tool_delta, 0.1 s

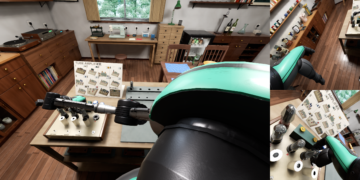R -325 520 399, 16 99 0, 7 -1 100, 20, tips 13 27 124, 23 61 126, 5 62 125, -10 42 56, -22 42 51. L -496 166 -209, 0 100 0, 77 0 -64, 96, tips 15 12 123, 21 -106 124, 4 -106 125, -13 -107 122, -28 -104 102. Base. Head -50 40. Camera 660, 1 66 75, 100 -2 0

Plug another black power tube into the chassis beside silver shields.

R500500505500500500485t504536485i498480492m500483491r500500500l500500500 B500500500
